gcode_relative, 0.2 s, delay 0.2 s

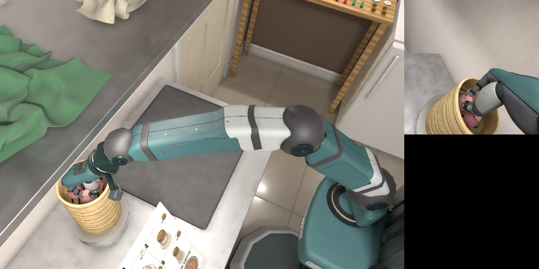R 688 365 261, 3 2 -100, 87 48 3, 4, tips 16 33 124, 16 58 126, 7 45 63. Base. Camera 300 545 1016, 24 -54 -81, -87 -49 7

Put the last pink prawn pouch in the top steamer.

G91 G1 X0.0 Y-0.1 Z-0.4 A0.0 B0.0 C0.0 S0.0
M100 (thumb) -0.4 -2.1 1.0
M100 (index) -0.7 2.9 1.9
